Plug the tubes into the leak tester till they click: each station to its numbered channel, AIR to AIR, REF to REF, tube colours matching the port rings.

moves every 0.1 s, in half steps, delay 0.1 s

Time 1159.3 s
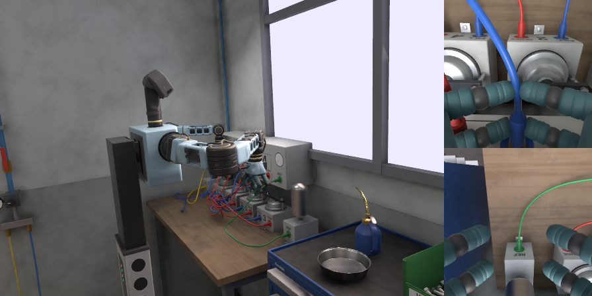C510 R525604578499600499456500590046t519469615i519531615m481531615r481469615e494553509 L493613747504600502455500589001t519508608i519490607m481488606r481512607e415556739

L525500512
hold
hold
hold
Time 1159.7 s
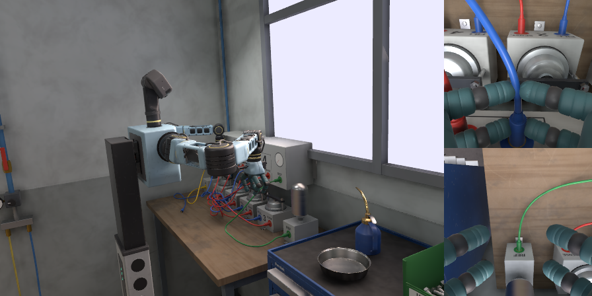C510 R524604577499600500457500590046t519469615i519531615m481531615r481469615e494553509 L494613747505600502455500589001t519508608i519490607m481488606r481512607e416556739

hold
L507500503t500485486i500522478m500520480r500479479
L498500499t500495494i500511490m500511491r500488491
L495500497t500507500i500496500m500498500r500502500
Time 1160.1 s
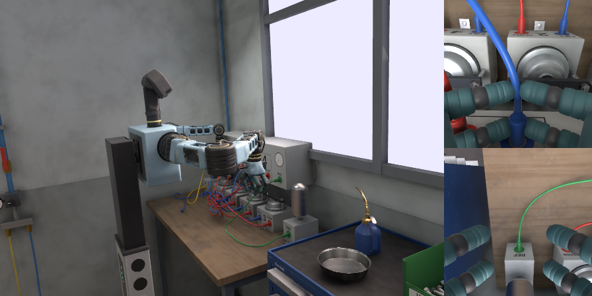C510 R524604577499600500457500590046t519469615i519531615m481531615r481469615e494553509 L494613747505600503455500589001t519508608i519490607m481488606r481512607e416556739

Lt500511501i500490502m500492502r500508502
L495500497t500512502i500488503m500491503r500508502
L493498497t500507502i500489503m500492503r500507503
L486488493t500502501i500496501m500497501r500503501
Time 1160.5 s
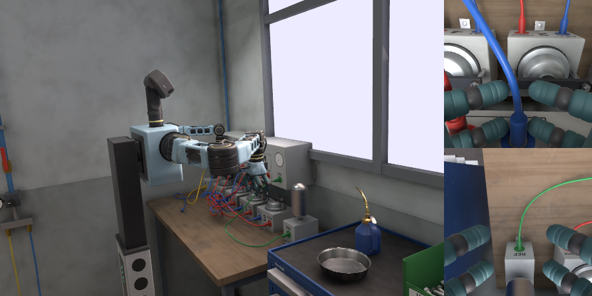C510 R526604578499600499457500590046t519469615i519531615m481531615r481469615e494553509 L494613747505600502455500589018t519518608i519483608m481483608r481518608e415556739

L480476490
L468454483i500502500m500501500r500499500
L451436472500504500500
L421442453499526502500
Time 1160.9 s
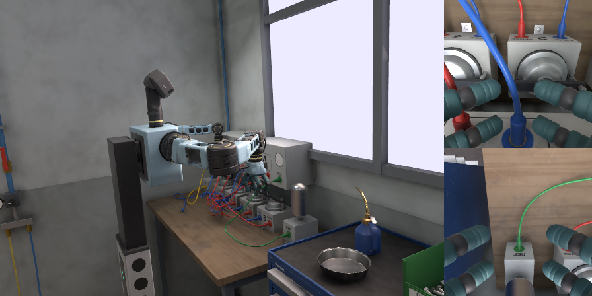C510 R525604578499600499457500590046t519469615i519531615m481531615r481469615e494553508 L492610746505600502455500589024t519520609i519479609m481479609r481520609e412555740

L395462436499552502500
L382494427498576504500
L384518428498588504500
L393538437498596504500
